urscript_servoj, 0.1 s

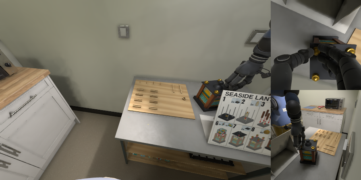R joints 125 47 -125 101 -78 21 24, 767 -385 190, 0 0 -100, -42 91 0, 8, tips 0 -16 176, 15 14 178, -15 14 177. Torso joints 589. Base. Camera 135 20 611, 70 24 -68, 32 -95 -1
servoj([2.1899, 0.8243, -2.1756, 1.7621, -1.3692, 0.3641, 0.4116])
rq_move(242)
set_thumb([0.000, -0.016, 0.176])
set_index([0.015, 0.014, 0.178])
set_middle([-0.015, 0.014, 0.177])
set_torso([0.589])
set_base([0.000, 0.000, 0.0000])

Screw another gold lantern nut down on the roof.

servoj([2.1648, 0.8345, -2.1394, 1.7623, -1.3921, 0.3480, 0.8422])
rq_move(249)
set_thumb([0.000, -0.013, 0.175])
set_index([0.015, 0.013, 0.177])
set_middle([-0.015, 0.013, 0.177])
set_base([0.000, 0.000, -0.0001])
